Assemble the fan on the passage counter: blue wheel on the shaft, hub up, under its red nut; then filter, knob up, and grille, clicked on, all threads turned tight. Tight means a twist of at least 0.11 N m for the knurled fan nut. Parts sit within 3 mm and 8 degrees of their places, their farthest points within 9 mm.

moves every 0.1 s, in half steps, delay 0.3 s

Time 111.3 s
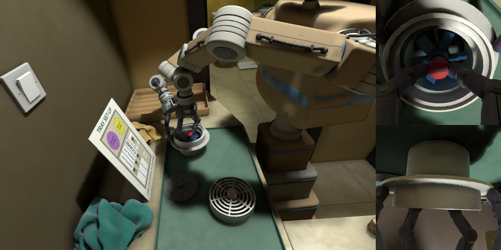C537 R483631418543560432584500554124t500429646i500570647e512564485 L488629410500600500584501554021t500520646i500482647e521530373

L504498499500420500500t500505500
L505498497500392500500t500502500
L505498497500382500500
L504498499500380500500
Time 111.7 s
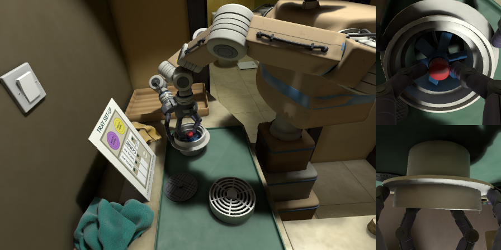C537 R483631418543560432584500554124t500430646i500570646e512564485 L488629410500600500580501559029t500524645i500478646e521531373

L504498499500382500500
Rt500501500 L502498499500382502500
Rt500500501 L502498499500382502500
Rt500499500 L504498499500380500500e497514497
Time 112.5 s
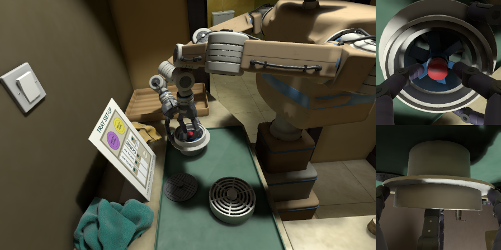C537 R483631418543560432584500554124t500430647i500571646e512564485 L488629410500600500427500568035t500526645i500474646e518540369

Rt500503501i500496502 L502498499500382500500e500500502
Rt500507502i500489503 L502496499500382502500e501498504
Rt500509502i500487503 L504498499500382500500e500500502
Rt500509502i500486503 L504498499502380500500e500502500
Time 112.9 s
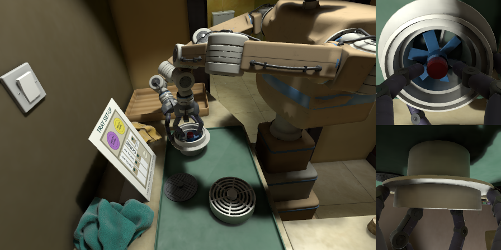C537 R483631418543560432584500554124t500430646i500570647e512564485 L488629410500600500403500475035t500526645i500474646e518540369

Rt500504501i500493502 L502498499502380500500e500502500
L502498499500382500500e500502502
Rt500503500i500495501 L504498499500380500500e500502502
Rt500501500i500497501 L504496499500380500500t500496500i500504500e500502502
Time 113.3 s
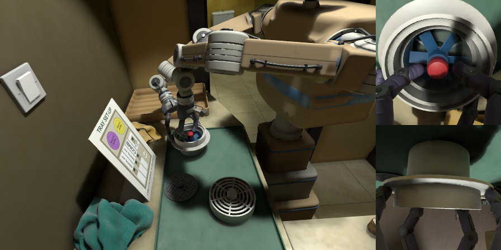C537 R483631418543560433584500554119t500432647i500568648e512564485 L488629410500600500449500414035t500526645i500474646e518540368

Ri500498501 L502496499500382500500e500502502
Rt500500501i500499500 L502498499500406500500i500504500
Rt500499500 L504498501500454500500t500497500i500504500
Lt500497500i500504500
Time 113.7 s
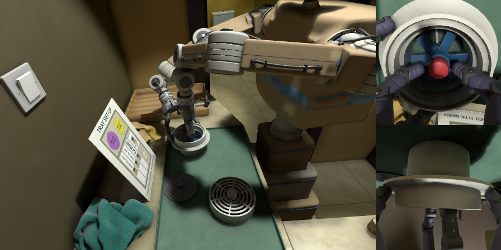C537 R483631418543560433584500554120t500432647i500568647e512564485 L488629409500600500545500410031t500524645i500476646e518540368

L502498499t500497500i500504500
Ri500499500 Lt500499500i500503499
Ri500501500 Lt500493498i500512496
Lt500487495i500520492
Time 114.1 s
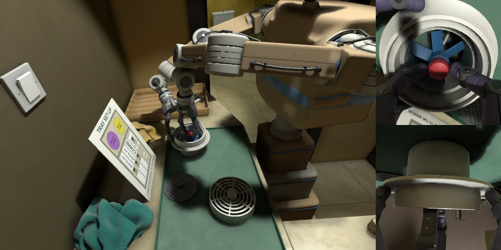C537 R483631418543560432584500554121t500431647i500568647e512564485 L488629410500600500570500429024t500521646i500480647e518541369

Lt500485494i500523490
L502498499t500484494i500523490
hold
hold
L503498497500550500500e503484505
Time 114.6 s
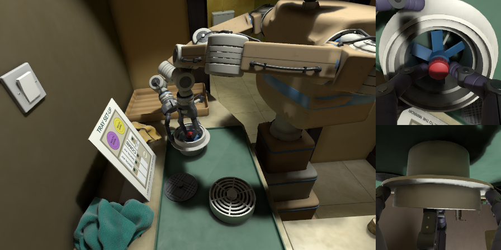C537 R483631418543560432584500554121t500431647i500569647e512564485 L488629410500600500570500429021t500519645i500482646e518541368

L503498497500600500500
L503498497500618500500
L503498497500618500500
L503498495500620500500
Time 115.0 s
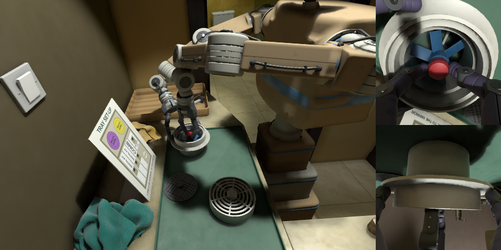C537 R483631418543560432584500554121t500431647i500569647e512564485 L488630410500600500559500419020t500519645i500482646e518540369

L503498495500616500500
L503498495500620500500e502494507
L501498496500618500500e500504502
L501498496500620500500e499506504
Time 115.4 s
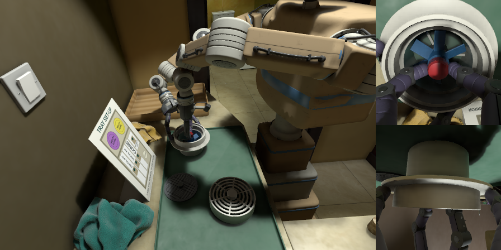C537 R483631417543560432584500554121t500431647i500568647e512564485 L488630409500600500464500407020t500518645i500482646e520533370

L501498496500618500500e500504502
L501498496500618502500e500502502
L500498498500620502500e499506504
L499498498500620500500e499506504
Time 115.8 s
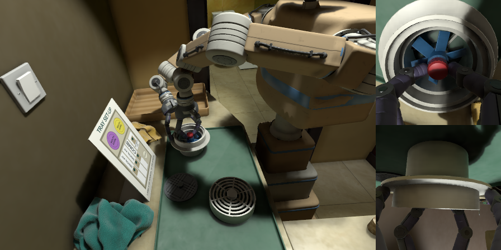C537 R483631417543560432584500554121t500430646i500568647e512564485 L488630409500600500408500460020t500519645i500482646e520533370

L499498498500618500500e499508504
L500498500500620502500e501504506
L500498500500622502500e501504506
L500498500500622500500e501504506
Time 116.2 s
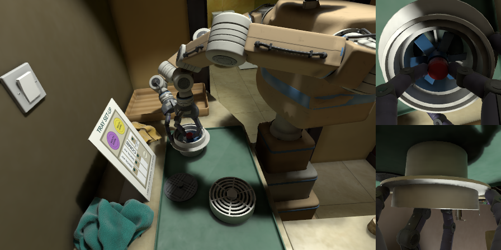C537 R483631417543560432584500554122t500430646i500568647e512564485 L488630409500600500416500555020t500519645i500482646e520533370

L500498502500618500500e501504506
L501498502500620500500e500506508
L501498502500620500500e501502506
L503498503500618500500
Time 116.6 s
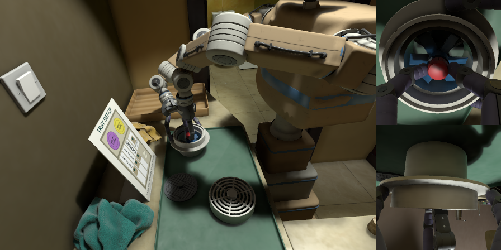C537 R483631418543560432584500554124t500429646i500569647e512564485 L488630409500600500480500598020t500519645i500482646e520533370

L503498503500614500500t500489496i500518494
L503496503500578500500t500496499i500506498
L503498503500534500500t500501500i500499500
L504498501500506500500t500503500i500497500
